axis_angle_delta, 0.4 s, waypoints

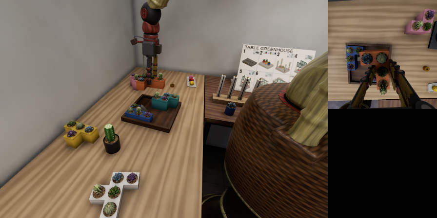R 569 290 151, 0 1 -100, 79 -61 -1, 40. Base. Camera -100 534 464, 74 -36 -57, -41 -91 4

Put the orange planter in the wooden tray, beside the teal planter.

position: 1.0 -0.3 0.0; rotation: -0.01 -0.05 -1.00 5.3; gripper: 2.8
base: 0.0 0.0 0.0
